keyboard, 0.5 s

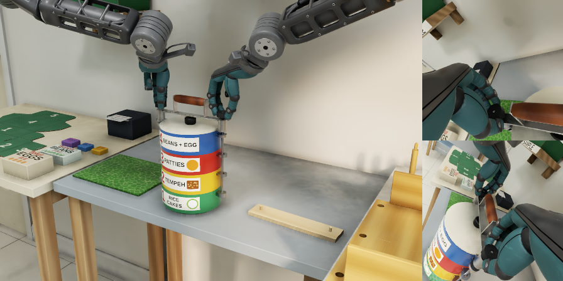R 28 282 1016, -7 99 10, -58 -12 81, 19, tips 14 30 124, 24 64 125, 6 64 125, -10 41 62. L -125 282 1106, -2 99 13, 13 13 -98, 20, tips 16 -30 124, 24 -65 125, 6 -64 125, -10 -40 61. Base. Camera 1294, 0 33 95, 100 0 0

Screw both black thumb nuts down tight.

R> a2 e54 x14 thumb -1 -13 6 index 1 7 3 middle 1 7 3 ring 0 1 -4 L> f1 w2 e54 x15 thumb -1 4 2 index 0 -1 0 middle 1 -1 1 ring 0 -1 -3
